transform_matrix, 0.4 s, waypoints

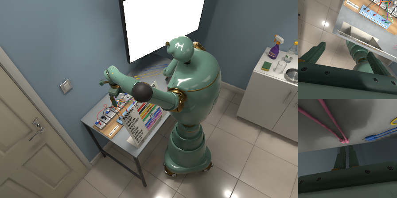R 323 -524 43, 8 -82 -57, 100 10 0, 9. L 378 288 500, 0 0 -100, 0 -100 0, 110. Base. Camera -207 951 1487, 32 -56 -77, -91 -39 -10
right matrix: -0.057 0.995 0.077 0.323 0.568 0.096 -0.817 -0.524 -0.821 -0.003 -0.571 0.043; gripper: 0.009
left matrix: 1.000 0.000 -0.003 0.378 0.000 -1.000 0.001 0.288 -0.003 -0.001 -1.000 0.500; gripper: 0.110
base: 0.000 0.000 0.000

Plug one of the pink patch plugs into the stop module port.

right matrix: -0.056 0.994 0.090 0.326 0.566 0.106 -0.817 -0.519 -0.822 0.006 -0.569 0.021; gripper: 0.010
left matrix: 1.000 0.000 -0.003 0.378 0.000 -1.000 0.000 0.288 -0.003 0.000 -1.000 0.500
